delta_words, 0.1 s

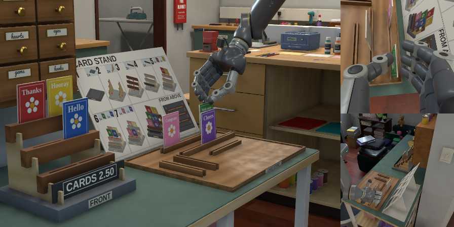R 114 315 1631, -52 73 -45, -73 -11 68, 12, tips 0 -18 176, 30 16 178, 0 17 179, -30 16 179. Base. Camera 448, 0 22 98, 100 0 0

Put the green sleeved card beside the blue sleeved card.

R right 1 down 27 near 1 tipaway 0t500500500i500499500m500500500r500499500 B500500500
